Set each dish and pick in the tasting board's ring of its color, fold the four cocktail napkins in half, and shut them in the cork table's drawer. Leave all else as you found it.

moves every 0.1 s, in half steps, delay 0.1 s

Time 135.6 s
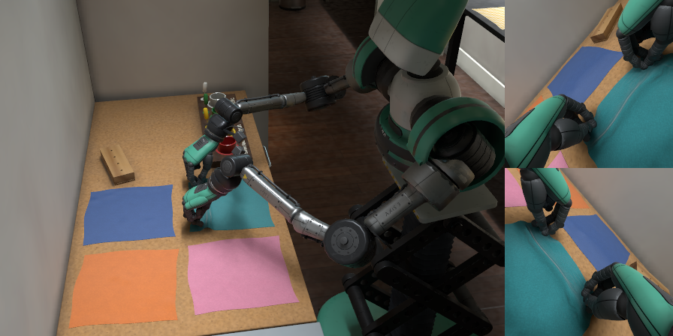C534 R460737586500600500412500453000t517554620i523561624m505540620r490540561l479540556e548701648 L463737543500600500598500479000t516439619i524437625m505454619r490460559l479460554e548702478

R500498500t502520488i498488496m499495497l500500498 Lt503482489i497514495r500499498
R500494500t501504496i499496498m501506501r500500501l500499501 L500496500t501499498i498507498m501494502r500500501l500500501
R498488500t499480503i501508501m502524504r500500504l500499504 L498488500t500521504i500495500m501482505r500500504
R498478502t498468504i501515502m501530505 L496476497t499536505i500488501m501476506r500500508l500501506
R496470501m500528504 L496468497t498538505l500500504
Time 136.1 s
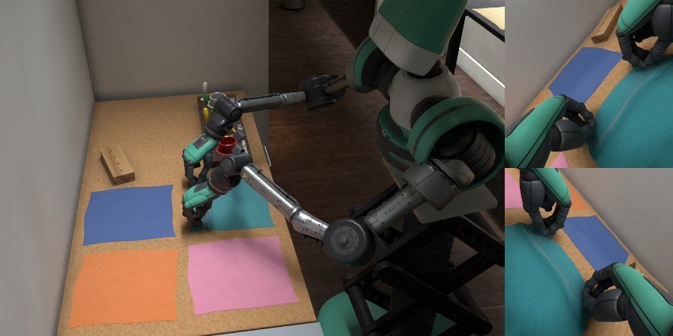C534 R459735586500600500412500453000t518549621i523564624m506550621r490540562l479539556e547700648 L463736543500600500598500479000t518446620i524435625m506447621r490460560l478460554e547702478

R496470501t498476502m499518502r500500502l500500502 L498470498t498528502m501484502l500500503
R498476500i500502500r500500502l500500502 L498476498i499497500l500500502
R500486500 L498482500m500495500r500500501
R500490502t500499500i500499499r500500502 L498488500
hold
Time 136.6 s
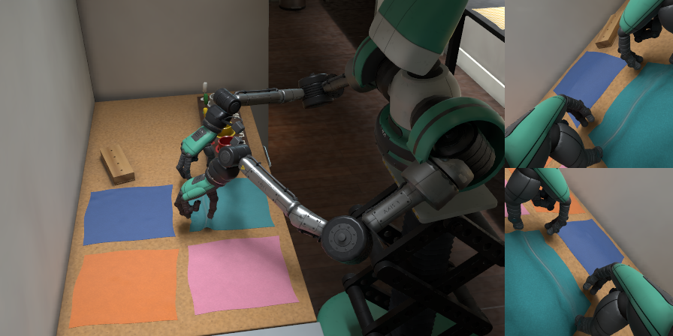C534 R459730586500600500412500453042t515518624i524576626m506575625r490540565l479539559e546699648 L462730542500600500598500479041t515481624i524425626m506425625r490460566l478460559e546700478

R500498500
Ll501501501
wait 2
Lt500501500i500498500m500499500
Lt500509501i500489501m500493501r500501505l500500502
Lt500520501i499482501m499483501r499495532l501502517
Lt500526500i498475499m498474501r496467553l498486541
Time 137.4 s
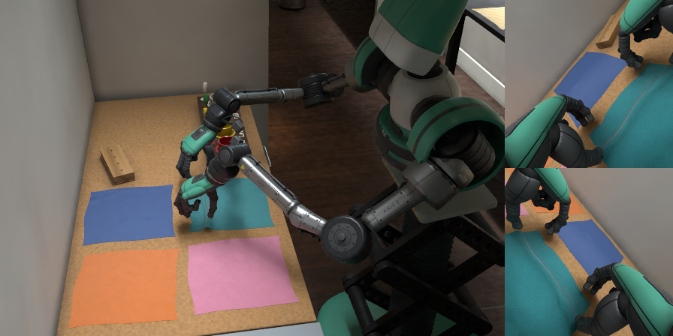C534 R459729586500600500412500453041t515519624i524575625m506575625r490540566l479539559e546699648 L462730542500600500598500479046t515484624i523422626m506423625r490460567l479461560e546700478

Lt500522498m498477500r498439548l493453545
Li498490498m499485498r501442525l490437526
Li499495499r498462503l494448503
Lm500497499r499484498l500477495
Lt500501500l502493497
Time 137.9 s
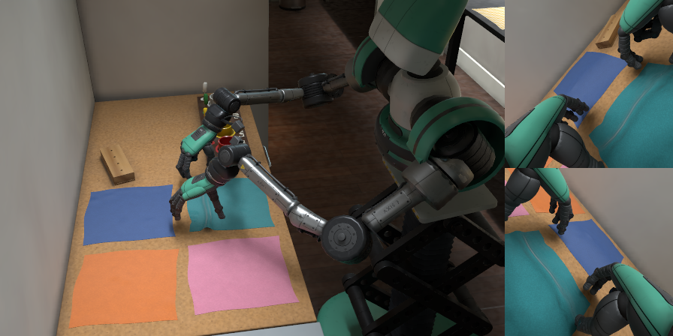C534 R459729586500600500412500453041t515519624i524575625m506575625r490540566l479539559e546699648 L462730542500600500598500479096t515511623i521396625m504395625r489400623l471405607e546700478

Rt500498500i500503501 Ll501496498
Rt500491501i499511502m500506501r500499505l500499502 Lr500499500
Rt500480501i498520501m499517501r498505531l502496516
Rt500473499i497522499m499526500r496534553l498514542
Rt500477497i498520497m498525499r497561548l494548546
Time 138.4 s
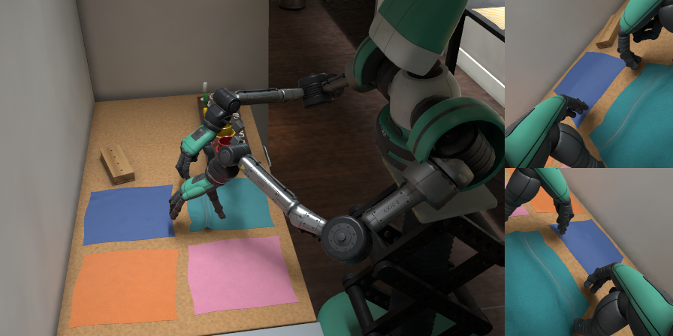C534 R459729586500600500412500453058t515510626i523586627m506582626r489538575l479537563e546699648 L462730542500600500598500479096t515512623i521394624m504393625r487393622l472397603e546700478

Rr502558525l490564527
Rr498532505l495549504
Rr500514498l500522494
Rr498508499l501510495
hold
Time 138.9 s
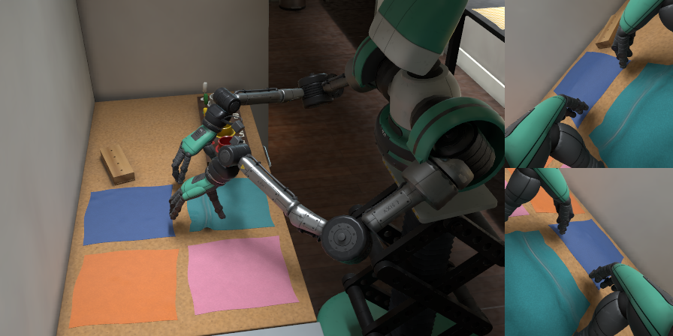C534 R459729586500600500412500453096t515488623i521605624m504606625r488600623l472599605e546699648 L462730542500600500598500479096t515512623i521394624m504393625r487393622l472396603e546700478

Rl499505497
Rr500501500
hold
hold
hold
